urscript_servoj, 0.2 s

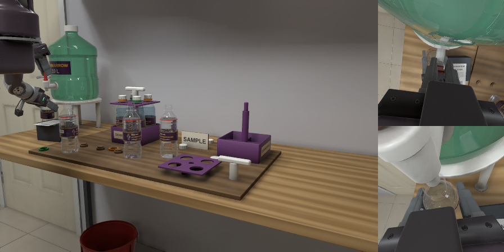R joints -41 88 11 41 74 -36 -38, 643 144 123, 86 0 -51, -7 -99 -13, 58. L joints -3 44 13 76 13 26 -25, 630 131 280, 35 -12 -93, -30 -96 1, 17. Torso joints 834. Base. Camera -576 -764 315, 96 20 -20, 20 -98 0
servoj([-0.7218, 1.5355, 0.1970, 0.7090, 1.2838, -0.6353, -0.6572]) # right
rq_move(97) # right
servoj([-0.0519, 0.7615, 0.2316, 1.3341, 0.2356, 0.4527, -0.4400]) # left
rq_move(209) # left
set_torso([0.834])
set_base([0.000, 0.000, 0.0000])

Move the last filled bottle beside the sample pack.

servoj([-0.7217, 1.5343, 0.1978, 0.7094, 1.2825, -0.6353, -0.6556]) # right
rq_move(105) # right
servoj([-0.0520, 0.7632, 0.2315, 1.3320, 0.2381, 0.4511, -0.4411]) # left
rq_move(217) # left
set_base([0.000, 0.000, 0.0001])
